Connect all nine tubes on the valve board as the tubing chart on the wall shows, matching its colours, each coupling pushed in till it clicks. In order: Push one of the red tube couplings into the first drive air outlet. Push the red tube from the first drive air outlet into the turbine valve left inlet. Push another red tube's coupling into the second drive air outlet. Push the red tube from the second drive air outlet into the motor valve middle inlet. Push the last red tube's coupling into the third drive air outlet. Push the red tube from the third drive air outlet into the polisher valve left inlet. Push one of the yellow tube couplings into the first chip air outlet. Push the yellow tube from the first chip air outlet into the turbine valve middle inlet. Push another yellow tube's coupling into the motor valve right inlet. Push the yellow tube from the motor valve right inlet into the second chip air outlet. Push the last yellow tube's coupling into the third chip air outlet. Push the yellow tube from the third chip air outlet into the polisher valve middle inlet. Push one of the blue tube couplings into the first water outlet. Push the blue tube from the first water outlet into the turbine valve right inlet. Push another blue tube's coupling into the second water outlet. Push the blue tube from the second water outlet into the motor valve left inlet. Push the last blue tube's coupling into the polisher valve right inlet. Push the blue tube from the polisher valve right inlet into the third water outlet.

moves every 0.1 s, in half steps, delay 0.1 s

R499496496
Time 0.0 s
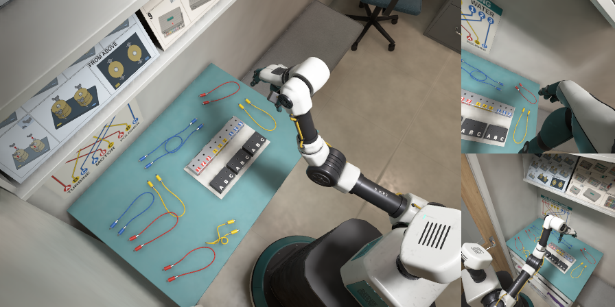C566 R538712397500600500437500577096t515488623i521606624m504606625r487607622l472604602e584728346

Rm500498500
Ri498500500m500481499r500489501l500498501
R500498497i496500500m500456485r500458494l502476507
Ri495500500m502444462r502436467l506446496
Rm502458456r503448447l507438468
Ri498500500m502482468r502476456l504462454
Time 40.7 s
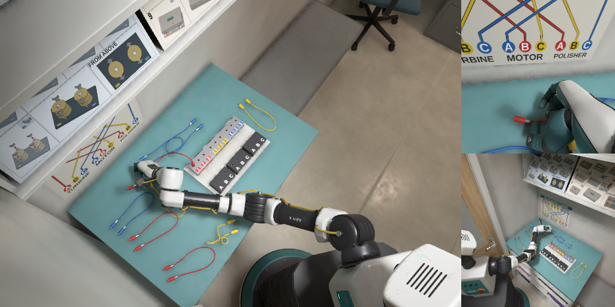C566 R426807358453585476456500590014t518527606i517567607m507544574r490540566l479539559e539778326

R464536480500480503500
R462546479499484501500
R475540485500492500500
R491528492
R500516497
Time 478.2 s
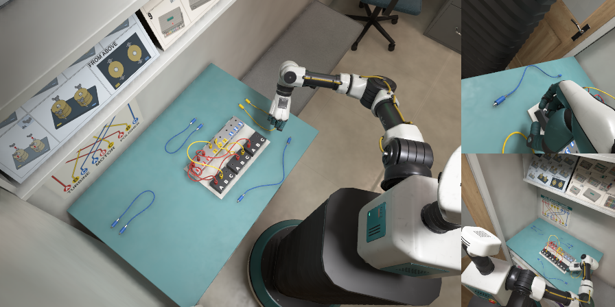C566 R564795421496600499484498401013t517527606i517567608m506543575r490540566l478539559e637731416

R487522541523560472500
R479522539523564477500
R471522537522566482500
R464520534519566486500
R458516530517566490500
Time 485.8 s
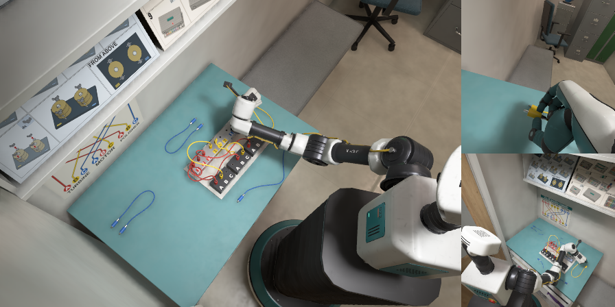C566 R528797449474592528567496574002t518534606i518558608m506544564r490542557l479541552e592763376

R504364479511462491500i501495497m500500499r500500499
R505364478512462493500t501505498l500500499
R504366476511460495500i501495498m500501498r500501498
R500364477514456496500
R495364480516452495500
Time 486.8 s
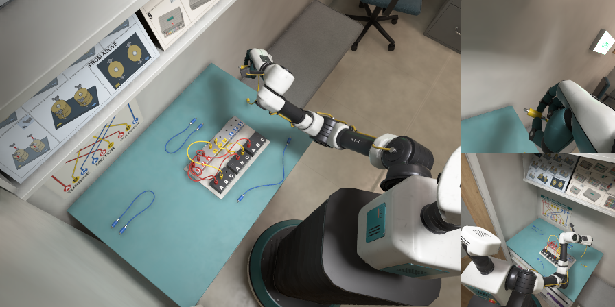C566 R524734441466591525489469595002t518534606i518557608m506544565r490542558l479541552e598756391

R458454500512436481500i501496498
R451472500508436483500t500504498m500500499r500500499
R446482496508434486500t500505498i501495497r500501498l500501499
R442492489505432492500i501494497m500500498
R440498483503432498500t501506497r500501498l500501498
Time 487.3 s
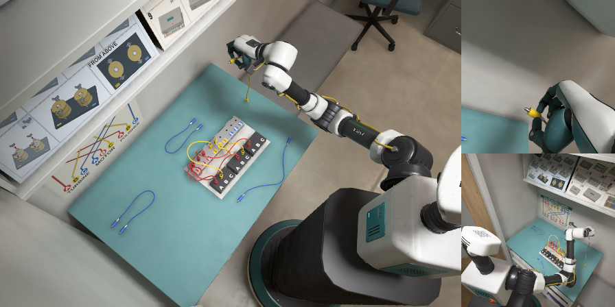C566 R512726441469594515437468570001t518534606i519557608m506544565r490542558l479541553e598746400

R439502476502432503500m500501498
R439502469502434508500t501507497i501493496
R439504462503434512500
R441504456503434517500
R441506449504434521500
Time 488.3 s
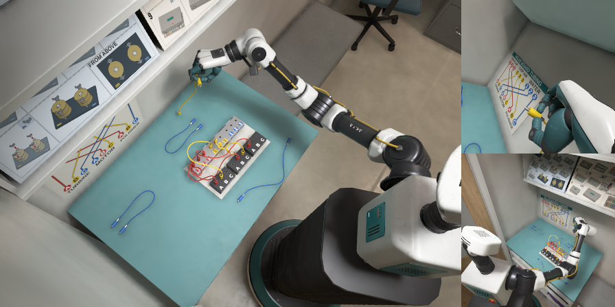C566 R481729418449583478421445472002t518534606i518557608m506545563r490543556l478542551e587737401

R454508406505442527500
R460504403502448527500
R464500407499454522500
R470498415498462515500t500506498i501494497
R474498427498472508500
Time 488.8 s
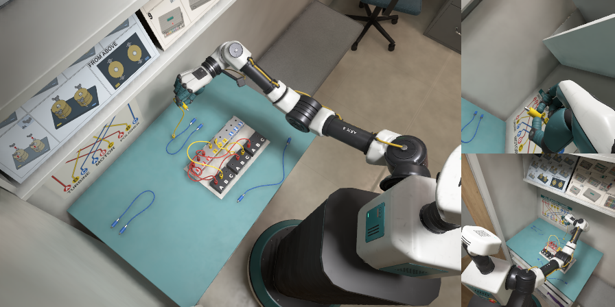C566 R470731395447573456455432442002t518534606i518557608m506545563r490543556l478542551e572730392

R479500438499480503500
R484500454500486500500t500503499i501496498
R489500467502492499500m500499502r500499501l500500501
R496500482m500499503r500499502l500499502
Rm500499503
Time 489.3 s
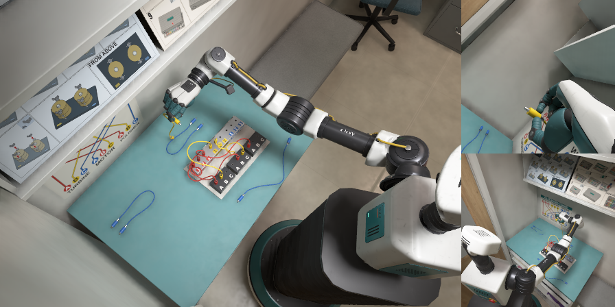C566 R465732383453572449465431437001t518534607i519557608m506545564r490542557l478542551e563722385

R504496495500500500500r500500502l501499502
hold
hold
R502496496
hold
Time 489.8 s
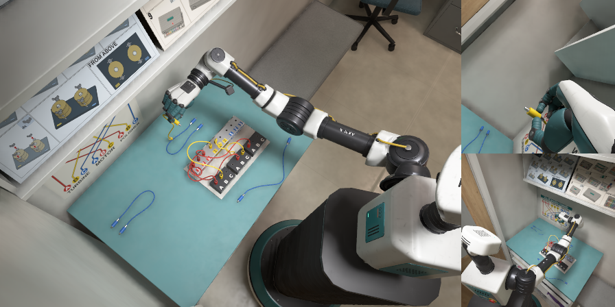C566 R465732382453572449465431437001t518534607i519557608m506544566r490542559l479540554e562722385

hold
hold
hold
R501480490
R497466480
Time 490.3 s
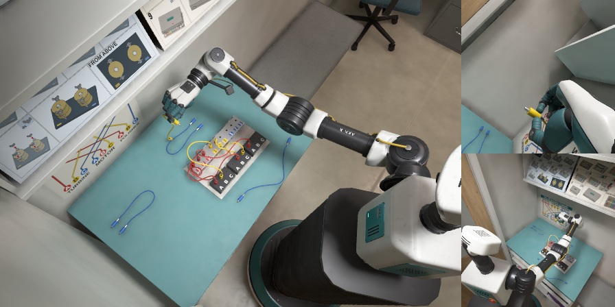C566 R465732382453572449465431437001t518534607i519557608m506544566r490542559l479540554e562722385

R491458466
R485466453498498501500
R478476436496496500500
R472488423496496500500
R471492417496496500500
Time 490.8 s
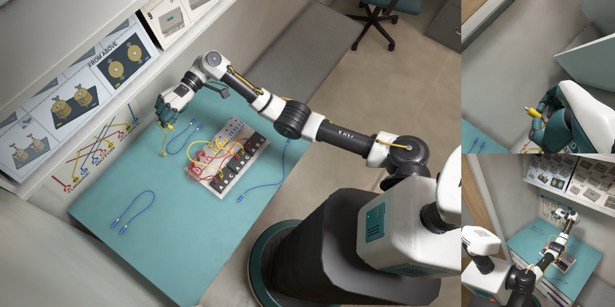C566 R461725372454571446466430437001t518534607i519557608m506544566r490542559l479540554e560721381

R471492422497496502500
R477492432497496502500
R481494441497496502500
R486496454
R491494466498498501500
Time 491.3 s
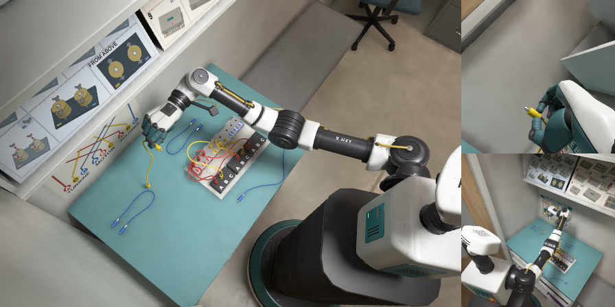C566 R454724355455568442468428439001t518534607i519557608m506544566r490542559l479540554e554719371

hold
R500496493500500500500
hold
R502496496
R504496495
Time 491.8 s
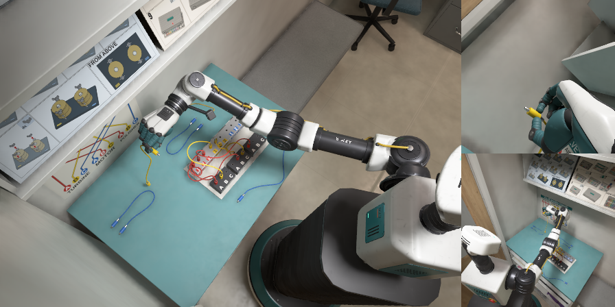C566 R453724352455568442469427439001t518534607i519557608m506544566r490542559l479540554e553718369

hold
hold
hold
hold
hold
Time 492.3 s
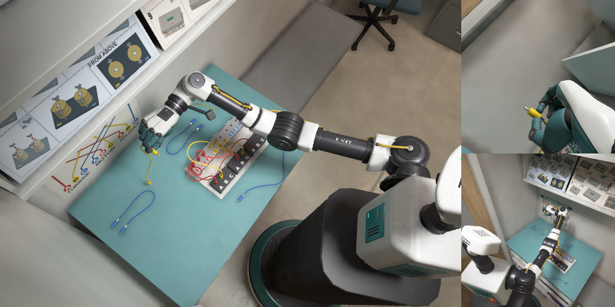C566 R453724352455568442469427439001t518534607i519557608m506544566r490542559l479540554e553718369

R505496497
hold
hold
R504496495
hold
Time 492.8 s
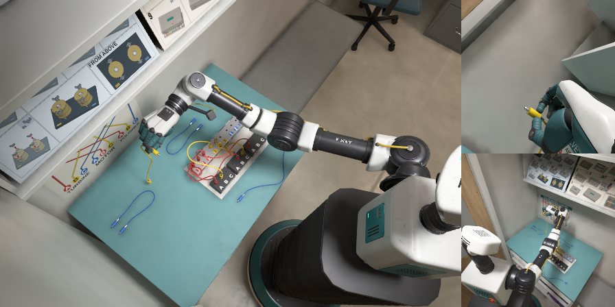C566 R453724352455568442469427439001t518534607i519557608m506544566r490542559l479540554e553718369

hold
hold
hold
hold
hold
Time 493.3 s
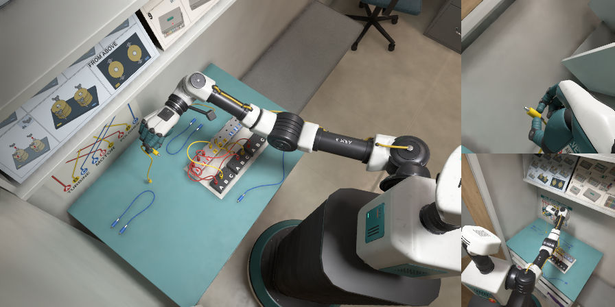C566 R453724352455568442469427439001t518534607i519557608m506544566r490542559l479540554e553719369

hold
hold
R509518511506500491500
R514540527514498484500
R520558544520500479500
R520564556524502478500t500504498m500500501
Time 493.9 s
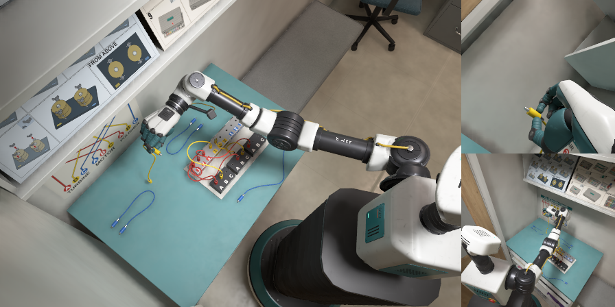C566 R454728355459573445465432436001t518534607i519557608m506544566r490542559l479540554e553717370

R511562564530510484500t500503498i500497498
R496550563536514497500t500504498e495454508
R483540560541514513500i501496498e498472501
R474526553544510522500t500505498i501495498m500500499r500500499l500501499e500484500
R474524549550506528500i501494497m500501498r499501498l500501498e498516497
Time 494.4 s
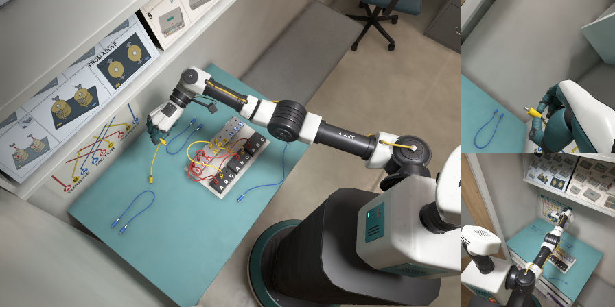C566 R454743371461587468456452424001t518534606i518557608m506544567r490542559l479540554e552707372

R478524544554498531500t500506497m500500497r499501497e503532493
R489532544557492528500t500507497i501493496m500501498
R503552543555488521500t500506497i501494497m500500498l500500499
R523578545545490508500
R539592544531494497500t500505498i501496498
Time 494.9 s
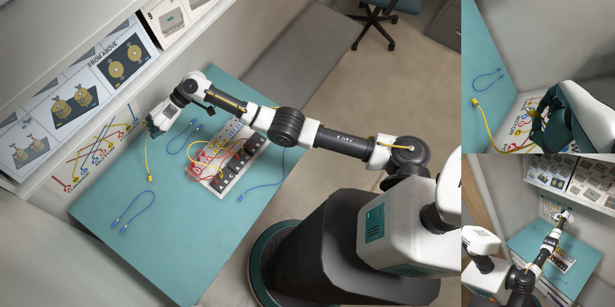C566 R449753385442581505466481408001t518534607i518557608m506545563r489543557l478541552e553715370

R555606544514502489500t501504498m500500501
R562600544498508485500i501497498m500500502r500499501l501500501
R572592550488512484500t500503499m500500503r500499502l501499502
R578574555485510490500
R580540554488502507500r500500502
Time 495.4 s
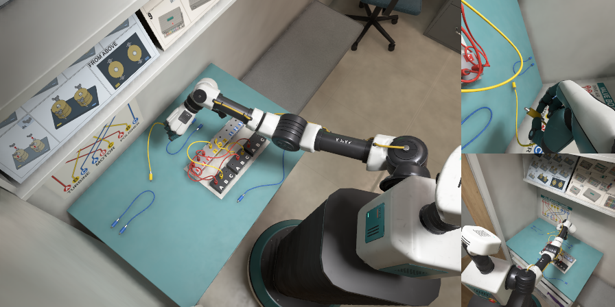C566 R461777398449585514464493407001t518534606i519557608m506545565r490542557l478541552e560730375

R577506549494492520500
R575488543497486530500t500504498i500496498m500499501
R584490531502480538500m500499500r500500499
R597502513508476547500t501506497i501494497m500500499l500501499
R602520494516472546500m500501498r500501498
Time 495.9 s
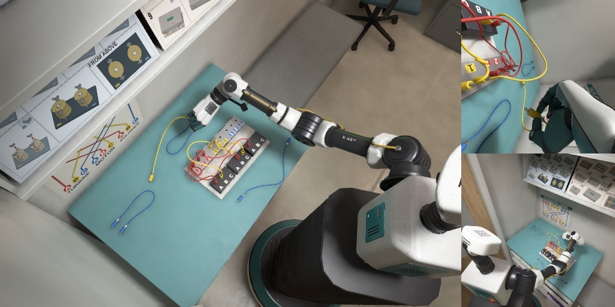C566 R480782410435576506471483406001t517534607i518557608m506544566r490542559l479540553e583748388

R597536486521474539500t501507497i501493496m500501498r500501498l500501498
R578540483519480528500m500501498r500501498
R562536486513488518500
R536520490506494510500t500506497i501494497m500500499
R516508495t501504498i501496498
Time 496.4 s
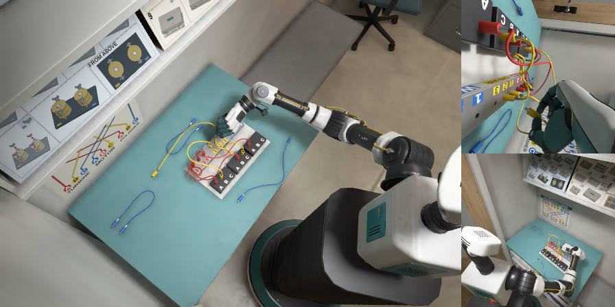C566 R500789408415553502493492401002t518534606i518557608m507545563r490543556l478542551e612756397

Rt501503499i501497498m500499501r500500501l501500501
Rm500499502r500499502l501499502
Rt500503499m500499503
hold
hold
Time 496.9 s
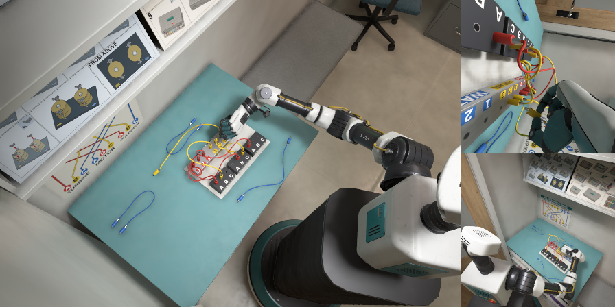C566 R502790408414552501494493400001t518534607i519557608m507544565r490542558l479541553e614756398

R499496498
hold
hold
hold
hold
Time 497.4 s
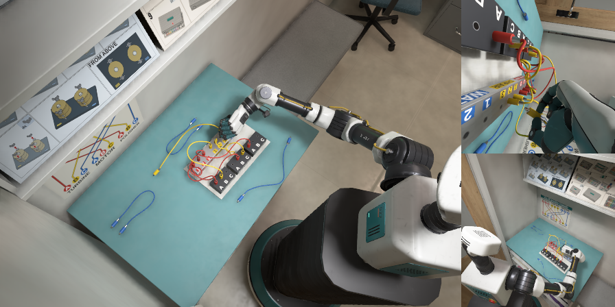C566 R502790408414552501494493400001t518534607i519557608m507544566r490542558l479541553e614756398

hold
hold
hold
hold
hold
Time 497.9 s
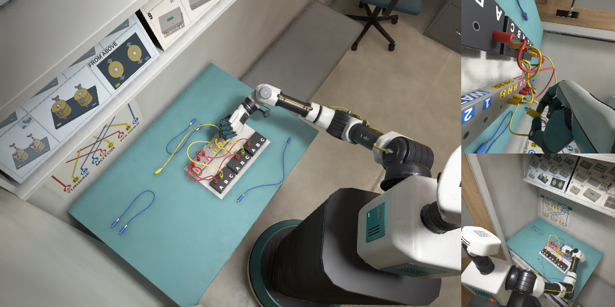C566 R502790408414552501494493400001t518534607i519557608m507544566r490542558l479541553e614756398

hold
hold
hold
hold
hold
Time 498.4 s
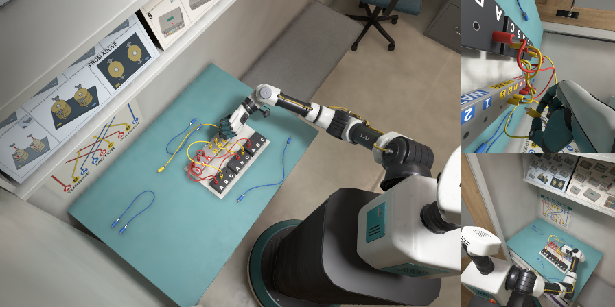C566 R502790408414552501494493400001t518534607i519557608m507544566r490542558l479541553e614756398

hold
hold
hold
hold
hold
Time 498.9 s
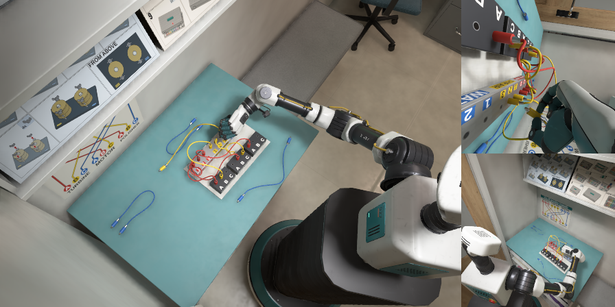C566 R502790408414552501494493400001t518534607i519557608m507544566r490542558l479541553e614756398

hold
hold
hold
hold
hold
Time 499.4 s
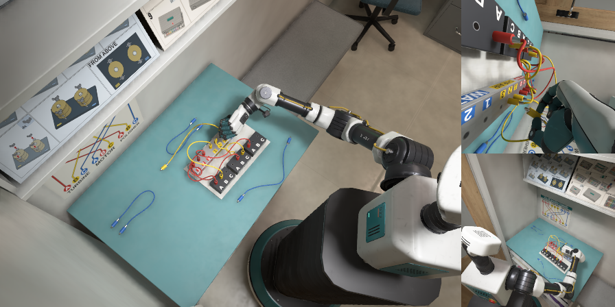C566 R502790408414552501494493400001t518534607i519557608m507544566r490542558l479541553e614756398

hold
hold
hold
R499500498501500502500
R493520500508500509500
R484540500513500518500
